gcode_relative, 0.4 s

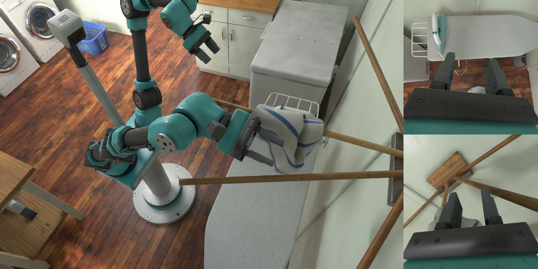R 815 -194 1577, 99 -11 -2, -11 -90 -43, 34. L 457 218 1415, 76 -6 -64, -14 -99 -8, 50. Camera 847 -464 2017, -34 46 -82, 88 46 -11

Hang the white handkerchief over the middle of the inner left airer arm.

T1 G91 G1 X-26.4 Y-9.4 Z3.2 A0.2 B3.3 C0.0 S34.3
